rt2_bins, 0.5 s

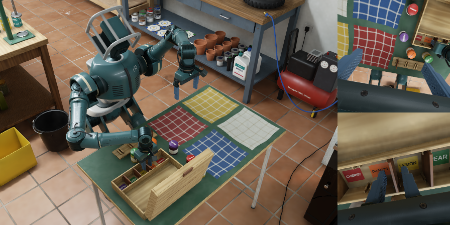R 487 -176 48, 0 1 -100, 1 -100 -1, 28. L 499 68 381, 0 0 -100, 0 -100 0, 110. Base. Camera 1367 -840 1333, -56 51 -65, 68 73 0

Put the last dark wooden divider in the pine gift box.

0 125 131 169 128 128 128 190 128 128 128 128 128 128 0 128 128 128
